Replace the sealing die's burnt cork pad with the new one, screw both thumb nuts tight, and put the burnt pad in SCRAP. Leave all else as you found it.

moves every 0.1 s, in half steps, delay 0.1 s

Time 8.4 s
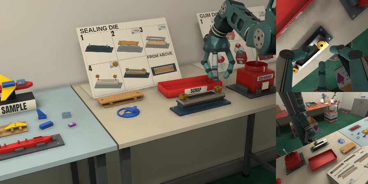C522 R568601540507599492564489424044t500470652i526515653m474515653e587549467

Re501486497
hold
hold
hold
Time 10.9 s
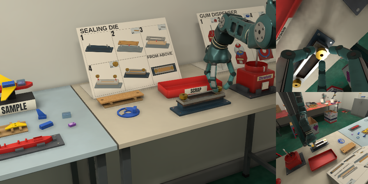C522 R570612541505599491550489414036t500473652i523513653m477513653e587546467

Rt500504500i495497500m505497500
R500500500500498500500t500504500
R500500500500494500500t500501500i499499500m501499500
R500500500500488500500t500508496i488493494m511493494
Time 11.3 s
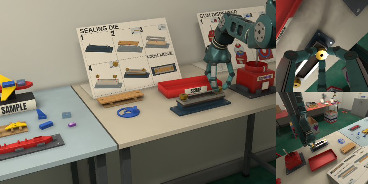C522 R570612541505599491551489415027t500477653i519511653m481511653e587546467

R499502498500474500500t500517491i478487486m522487486
R499502498500442500500t500523488i471483480m529483480
R499500498500408500500
R499498498500392500500m527485482
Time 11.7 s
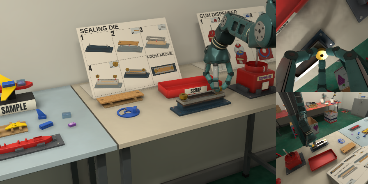C522 R570612541508599492569489429023t500479651i517510652m483510652e588545468

R499498498500390500500
R499498498498388501500
R499498498498388501500
R499498498500390500500
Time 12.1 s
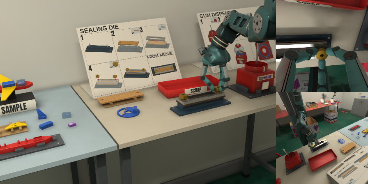C522 R570612541511599500599489501023t500480651i517510652m484509652e588541476

R501498497500390500500
R501498497499390498500
R501498497499390498500
R501498497497390499500
